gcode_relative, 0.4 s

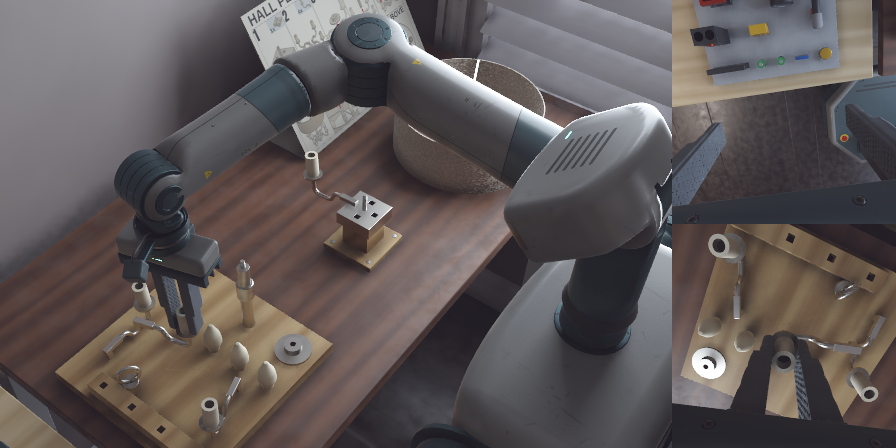R 576 57 143, -4 -1 -100, 96 26 -4, 21. L 388 489 358, 0 0 -100, 0 -100 0, 128. Base. Camera -60 542 1127, 42 -56 -71, -79 -61 0

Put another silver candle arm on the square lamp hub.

T1 G91 G1 X-11.8 Y-31.0 Z76.1 A-0.2 B0.3 C-1.3 S0.1
T2 G91 G1 X0.0 Y0.4 Z-0.2
